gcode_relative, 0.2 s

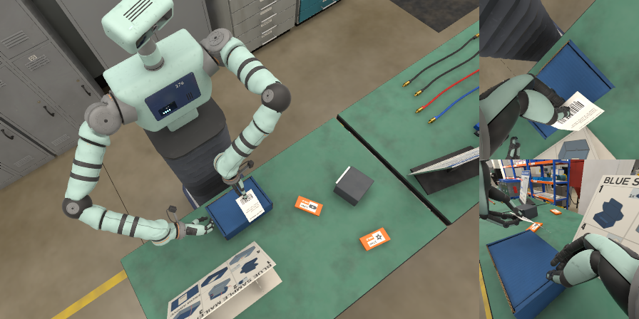R 398 -140 148, -34 61 -72, 88 48 -1, 8, tips 13 29 105, 18 50 105, 3 50 105. L 412 29 179, 76 3 -65, 65 9 76, 0, tips 13 -35 104, 17 -41 105, 4 -43 104. Base. Camera 796 -105 1320, -41 16 -90, 55 83 -11

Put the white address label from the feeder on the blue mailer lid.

T1 G91 G1 X0.0 Y-0.4 Z0.0 A0.0 B0.0 C0.0 S8.4
T2 G91 G1 X-24.0 Y-31.9 Z-7.2 A1.8 B-1.1 C-2.2 S0.0
